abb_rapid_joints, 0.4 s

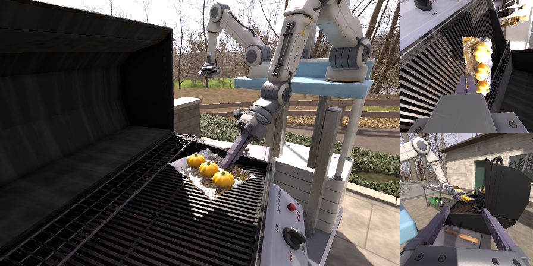R joints 94 42 128 46 93 12, 443 -363 287, 77 63 -7, 63 -77 -7, 80. L joints -13 53 107 -1 -27 91, 861 53 106, 71 -17 -68, 67 -14 73, 3. Torso joints 899. Camera 1244 324 379, -67 -64 -36, -68 73 -4
T_ROB_R: MoveAbsJ [94.2,42.0,127.8,46.4,93.0,11.7], vmax, fine, tool0;
T_ROB_R: g_MoveTo 80.0;
T_ROB_L: MoveAbsJ [-12.7,53.2,106.5,-0.8,-26.7,91.0], vmax, fine, tool0;
T_ROB_L: g_MoveTo 3.3;
Set_torso [899.4];

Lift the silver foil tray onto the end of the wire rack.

T_ROB_L: MoveAbsJ [-8.4,49.5,103.4,-47.2,-23.8,117.9], vmax, fine, tool0;
T_ROB_L: g_MoveTo 5.7;
